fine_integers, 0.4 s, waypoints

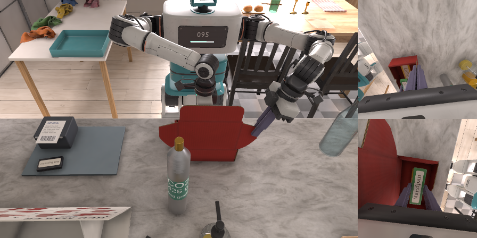R 470 -23 113, -1 0 -100, -100 3 1, 40. L 558 153 173, 0 -33 -95, 100 -1 1, 2. Base. Camera 1107 -127 776, -71 3 -70, 2 100 2
47009,-2258,11326,21822,-22460,-51,3972,55820,15282,17262,20541,20248,-3348,166,0,0,0

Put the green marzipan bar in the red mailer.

47217,-60,3823,21903,-22516,-81,3784,55824,15265,17261,20527,20248,-3327,45,-2,2,2
